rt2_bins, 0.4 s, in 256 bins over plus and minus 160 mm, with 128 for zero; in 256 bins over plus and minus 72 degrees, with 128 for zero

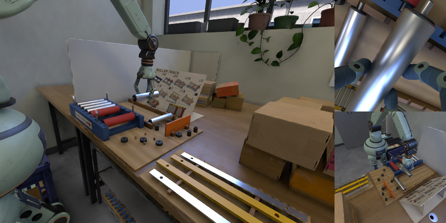R 538 36 904, 0 5 -100, 1 100 5, 39, tips 0 -35 147, 19 13 144, -20 13 144. Base. Camera 15 -581 1108, 71 62 -34, 67 -74 6

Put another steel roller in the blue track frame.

0 60 161 129 140 128 128 218 128 128 128 121 132 126 135 132 126 128 128 128
